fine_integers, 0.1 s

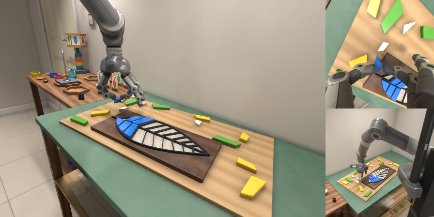R 402 415 85, 4 -1 -100, 95 -32 4, 17, tips 0 -22 158, 30 96 176, 0 18 160, -30 94 176. Base. Camera 356 -275 339, 31 87 -39, 95 -31 6
40187,41512,8531,25288,18152,459,1694,0,-2236,15835,3034,9610,17579,0,1788,15996,-3034,9435,17589,0,0,0

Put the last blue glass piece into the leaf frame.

40544,38914,8412,27935,13429,347,231,0,-949,15102,3034,9453,17670,0,-96,14968,-3034,9397,17585,-1,0,4
